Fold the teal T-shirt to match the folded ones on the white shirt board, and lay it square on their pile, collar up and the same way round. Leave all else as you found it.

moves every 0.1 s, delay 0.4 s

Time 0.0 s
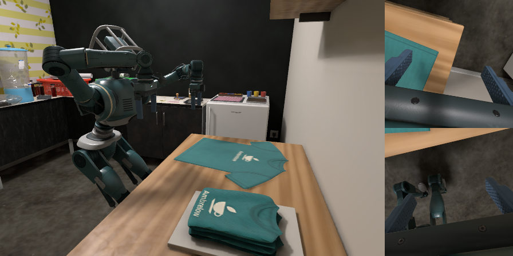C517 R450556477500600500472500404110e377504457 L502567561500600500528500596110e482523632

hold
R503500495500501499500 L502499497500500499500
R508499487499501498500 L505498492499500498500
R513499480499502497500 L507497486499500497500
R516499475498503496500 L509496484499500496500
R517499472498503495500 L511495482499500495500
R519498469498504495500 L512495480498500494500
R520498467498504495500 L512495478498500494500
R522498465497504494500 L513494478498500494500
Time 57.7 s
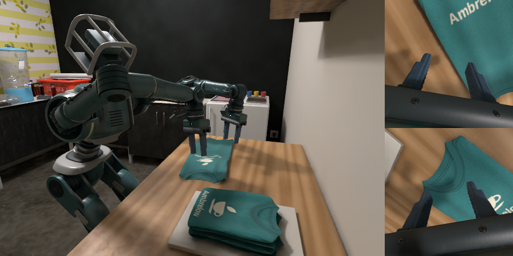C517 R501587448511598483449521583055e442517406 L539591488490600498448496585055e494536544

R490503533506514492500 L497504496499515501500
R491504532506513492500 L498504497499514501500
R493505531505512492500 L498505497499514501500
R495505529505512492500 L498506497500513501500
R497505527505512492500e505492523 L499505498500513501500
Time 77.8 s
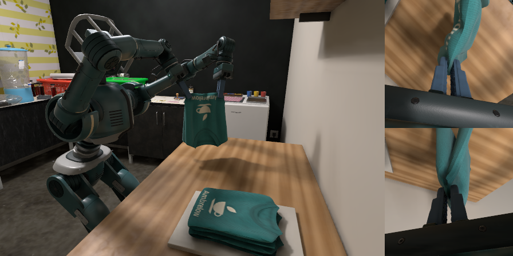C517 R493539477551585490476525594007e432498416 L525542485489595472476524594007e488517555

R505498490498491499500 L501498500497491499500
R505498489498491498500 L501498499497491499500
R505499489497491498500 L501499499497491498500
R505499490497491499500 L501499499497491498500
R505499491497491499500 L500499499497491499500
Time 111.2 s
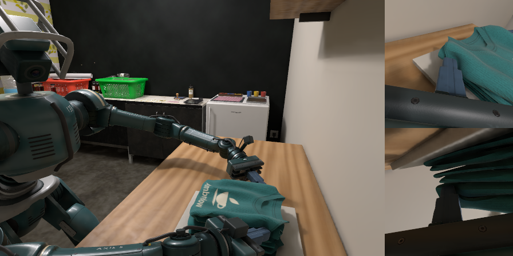C517 R535590349581524553445500584000e416573314 L549595394539525411408500460000e466573485

R497499490 L504500512
R497500490 L504501512
R497500490 L503501510
R498500492 L503500509
R498500493 L502499508
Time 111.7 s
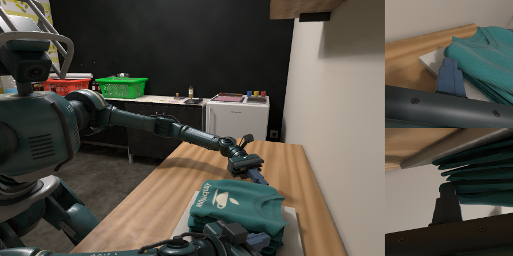C517 R534591345581524553445500584000e414574313 L550595399539524411408500460000e465573487

L501500505
hold
hold
hold
L500501499
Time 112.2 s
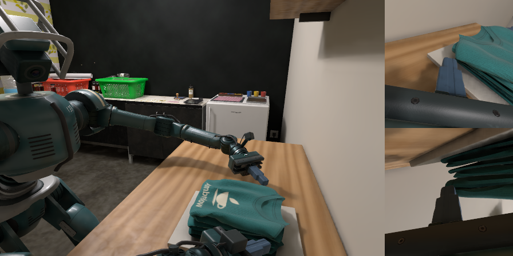C517 R533590340581524553445500584000e413574311 L552595404539525411408500460000e465573489

L500503498
L500505497
L499505497
L499504496
L498503495
L498502495
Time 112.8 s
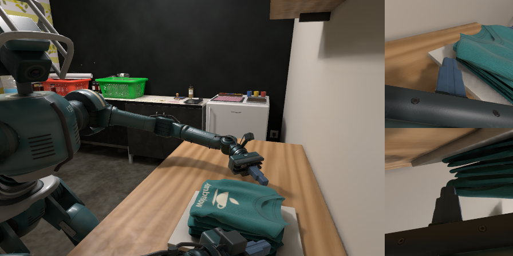C517 R533591340581524553445500584000e413574311 L552596403539525411408500460000e465573488

L498501495
L498500494
L498500494
L499499494
L499498495e502495498
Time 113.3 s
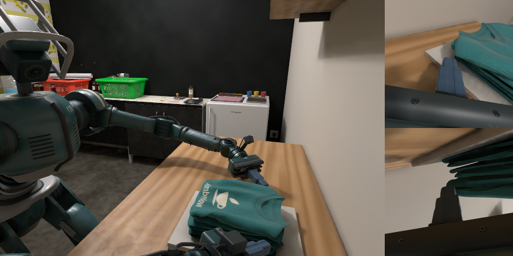C517 R533590340581524553445500584000e413574311 L551598401539524411408500460000e465574487

L499497495
L498496496
L498497495
L499497496
L499497495
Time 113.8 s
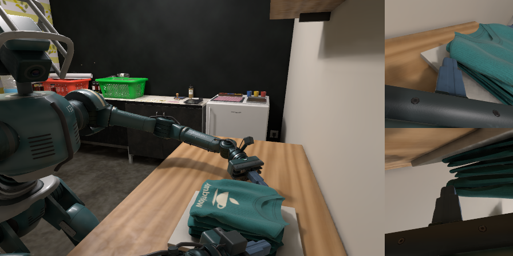C517 R533590340581524553445500584000e413574311 L550597398539525411408500460000e466573486

L498497495
L498497495
L498498495
L499498495
L499497495
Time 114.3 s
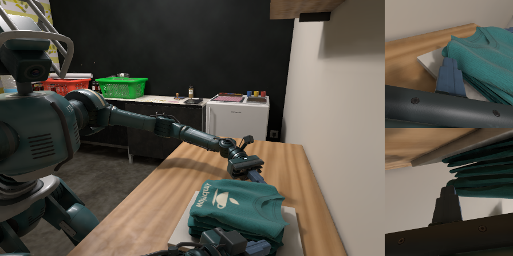C517 R533591340581524553445500584000e413574311 L549595396539524411408500460000e466572485

L499497495
L498498494
L498499495
hold
hold
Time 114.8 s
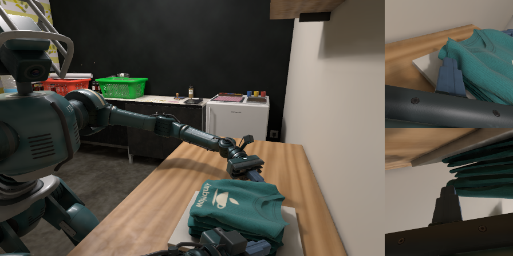C517 R533590340581524553445500584000e413574311 L549594393539525411408500460000e466571484

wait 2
L501501503
L502502506
L503503509
L503503511
L504503513
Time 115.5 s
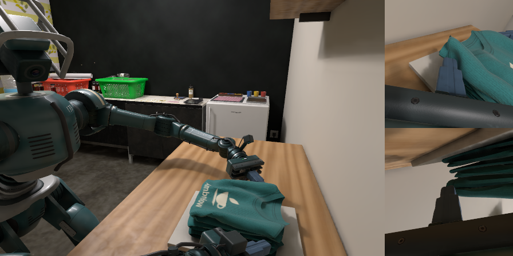C517 R533590340581524553445500584000e413574311 L548594392539524411408500460000e466571484

L505502514
L505501516
R499500500500499500510 L504500516500501500510
R495498499500498500509 L499498513500502500509
R490496497500497500516 L493495510500504500517
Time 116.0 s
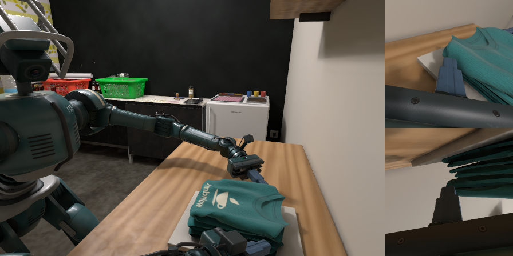C517 R533590340581524553445500584000e413574311 L550595398539525411408500460000e466572486

R485494496500495500500 L489491510500505500500
R483493496500494500520 L487489510500506500523
R481493495500493500500 L486489512500507500500
R481493495500493500515 L485489512500508500516
R481493495500493500500 L486489512500507500500
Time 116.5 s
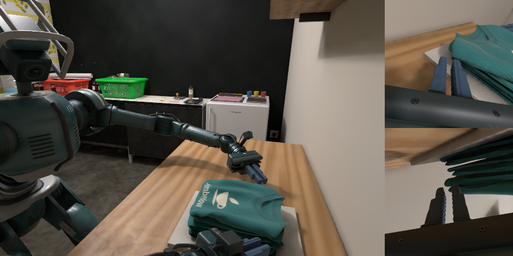C517 R529589339579524557442500581019e411573309 L549593405534524409406500465018e465571491

R482492496500493500510 L487490511500506500510
R484493496500494500500 L488491510500506500500
R487495497500495500500 L490492508500505500500
R493498499 L494496505500503500500
R498499499 L498499502
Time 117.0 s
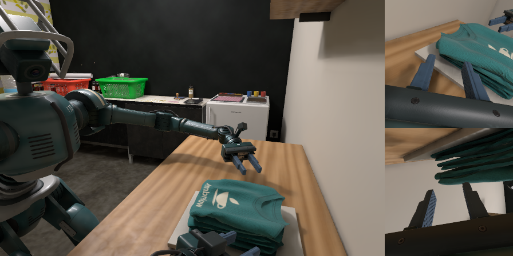C517 R519585337571524566432500574050e405572304 L541588411523525406403500476051e463569499

hold
hold
R497494501500501500510 L497494500500499500510
R493489502500502500524 L494489502500497500524
R490484502499504501500 L491484503501496500500
R490483502499504501528 L490483504502496501529
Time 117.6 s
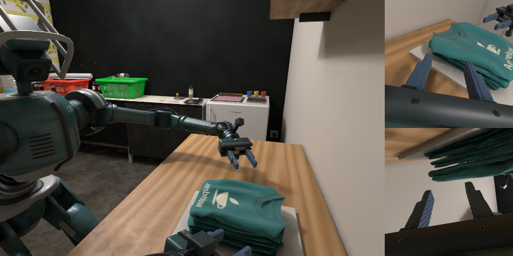C517 R515584336568524569429500570050e403572302 L539585413519525405402500481051e463568501

R489481503499505501500 L488481504502496501500
R487480504499505502529 L487480504501495501529
R485479504499505502500 L485479504501494500500e491480520
R484478504499506502500 L484478504502494500500e490475520
R483478505499506501500 L483478504502494501500
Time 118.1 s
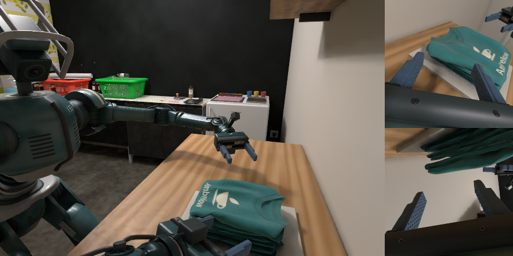C517 R511577337572526565433500574085e396567297 L535579415524526407403499475085e460563510

R482478506499506501500 L482479505502494502500
R482478506499506502500 L481479505502494501500
R481478506499506502500e483472494 L480480504502494501500e493485508
R481479507499506502500 L479481503502494501500e486474513
R481480509499506502500 L479482503502494501500e485464510
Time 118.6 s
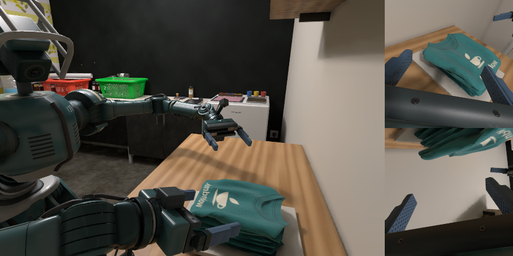C517 R503566340578529556442500581110e387556291 L527567417534529410406499465109e454551520

R481481510499506502500 L478480503502494501500
R482483510499506502500 L479484502502494501500
R483484510499505502500 L479485501502494501500
R483485510499505502500 L479486500502495502500
R484486510500505502500 L480487500501495501500
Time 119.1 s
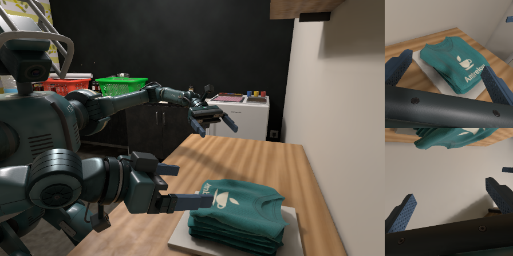C517 R493555344583533546451500587110e378543289 L516556419543533416411500454109e447536526

R486488511500505502500 L482489500501495501500
R488490510499504501500 L485491500501496501500
R489492508499503501500 L487492500501497501500
R493495504 L492496500
L497498499
